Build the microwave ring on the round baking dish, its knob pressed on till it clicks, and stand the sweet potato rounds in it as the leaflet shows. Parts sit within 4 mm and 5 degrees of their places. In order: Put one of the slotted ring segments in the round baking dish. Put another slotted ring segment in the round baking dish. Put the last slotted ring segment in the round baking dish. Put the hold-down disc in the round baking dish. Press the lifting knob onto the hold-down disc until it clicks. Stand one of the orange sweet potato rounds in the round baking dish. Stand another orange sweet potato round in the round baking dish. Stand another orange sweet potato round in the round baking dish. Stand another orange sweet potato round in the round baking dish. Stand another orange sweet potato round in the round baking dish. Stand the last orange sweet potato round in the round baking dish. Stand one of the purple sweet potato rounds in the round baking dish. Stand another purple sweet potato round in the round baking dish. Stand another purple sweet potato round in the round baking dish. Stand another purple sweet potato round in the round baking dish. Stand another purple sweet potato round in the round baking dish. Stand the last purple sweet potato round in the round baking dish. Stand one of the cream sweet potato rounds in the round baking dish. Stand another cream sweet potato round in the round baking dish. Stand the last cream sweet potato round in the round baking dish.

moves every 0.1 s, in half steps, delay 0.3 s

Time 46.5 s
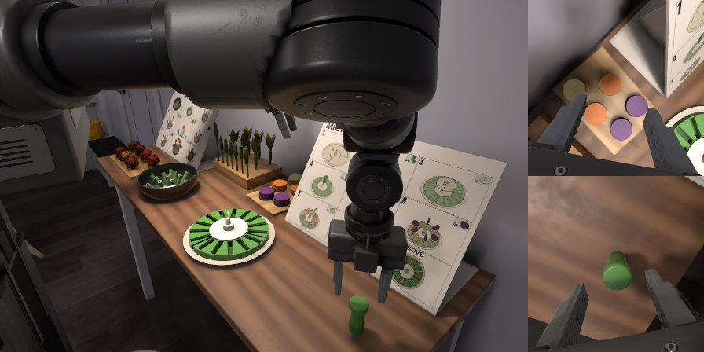C526 R540605352500600500597500475059e517502306 L520572474532594489466500406059e446497512

R500546500
R500536500
hold
R500502500
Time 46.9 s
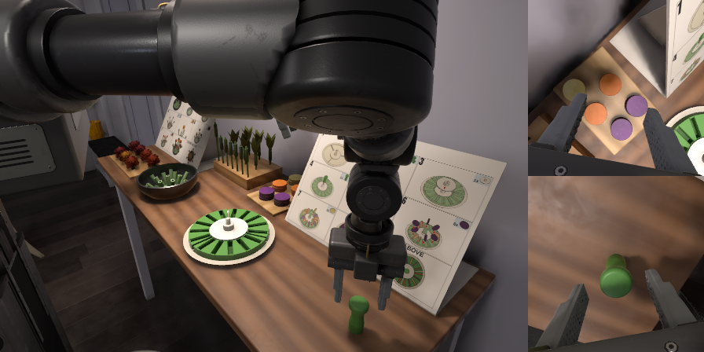C526 R540610352500600500597500474059e517506307 L520572474532594489466500406059e446497512

hold
R498500501500500500460
R500500500500500500460
R500500500500500500460
